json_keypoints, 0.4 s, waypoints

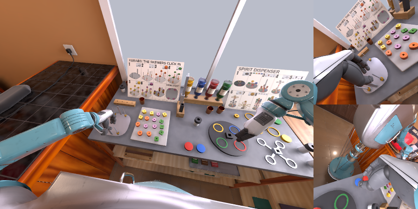R 347 -313 202, 0 0 -100, -59 81 0, 10, tips 15 29 124, 16 65 125, 6 44 74. L 362 295 125, 0 0 -100, -100 0 0, 19, tips 15 -30 124, 21 -64 125, 4 -64 125. Base. Head 9 49. Camera 111 11 622, 65 10 -75, 15 -99 0
{"right": {"points": [347.2, -313.1, 322.2, 356.2, -325.5, 202.2, 338.4, -301.1, 202.1], "thumb": [15.3, 28.9, 124.4], "index": [15.5, 64.6, 125.5], "middle": [6.1, 43.7, 74.5]}, "left": {"points": [362.1, 294.7, 245.3, 342.4, 294.8, 125.3, 381.4, 294.8, 125.2], "thumb": [14.9, -29.9, 124.4], "index": [20.9, -64.0, 125.3], "middle": [4.0, -64.0, 125.1]}, "base": [0.0, 0.0, 0.000], "head": [0.149, 0.849]}

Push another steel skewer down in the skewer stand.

{"right": {"points": [347.1, -313.0, 322.2, 356.1, -325.4, 202.2, 338.2, -300.8, 202.2], "thumb": [14.5, 29.0, 124.8], "index": [14.9, 64.9, 125.9], "middle": [6.2, 44.0, 74.7]}, "left": {"points": [361.8, 289.0, 244.3, 342.3, 288.8, 124.3, 381.3, 288.6, 124.3], "thumb": [15.5, -30.6, 124.4], "index": [21.0, -65.0, 126.1], "middle": [4.1, -63.7, 124.7]}, "base": [-0.6, 0.2, 0.001], "head": [0.151, 0.850]}
